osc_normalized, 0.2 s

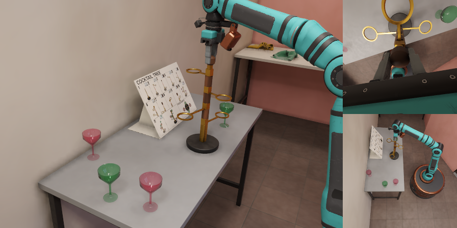R 700 0 405, 0 0 -100, 26 -96 0, 36. Camera -118 902 707, 69 -59 -42, -64 -77 4

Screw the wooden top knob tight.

[-0.001, 0.002, 0.006, -0.002, -0.001, -0.014, 0.17]
